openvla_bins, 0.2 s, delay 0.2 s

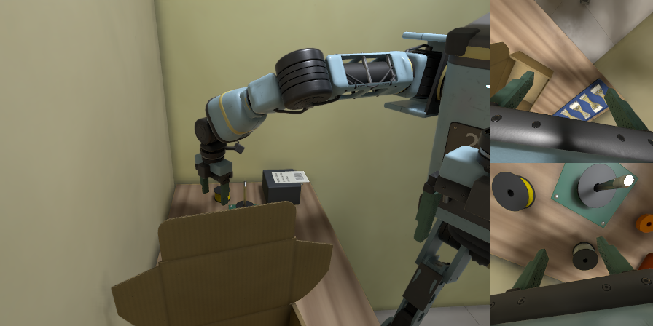R -89 94 935, -1 89 46, 71 33 -63, 76. L 269 112 372, 0 89 45, 59 36 -72, 110. Camera 602, 1 -89 -45

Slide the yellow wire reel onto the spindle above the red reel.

133 116 160 128 140 134 176 128 128 128 128 128 128 255
